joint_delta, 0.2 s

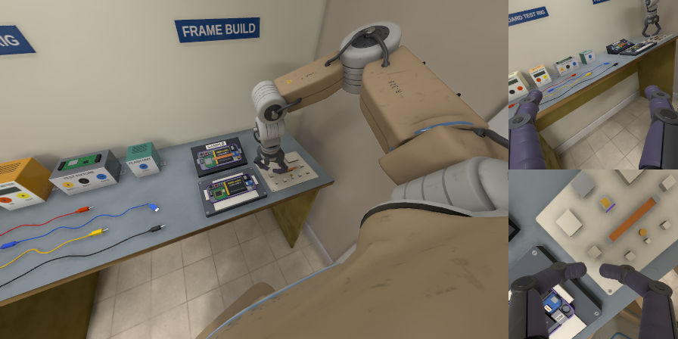R joints 114 39 -127 108 -72 -4 -55, 407 -370 867, 14 -23 -96, -86 -51 0, 14, tips 0 -16 130, 0 15 131. L joints 106 136 -115 94 -59 74 92, 171 484 980, 72 -70 -7, -69 -68 -25, 126, tips 0 75 146, 0 -74 147. Torso joints 461. Base. Head -37 45. Camera 87 -47 1332, 56 -42 -71, -60 -80 0

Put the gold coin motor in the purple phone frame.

R514547480559508439425501t500500500 L500500500500500499501500 B500500500 E501500
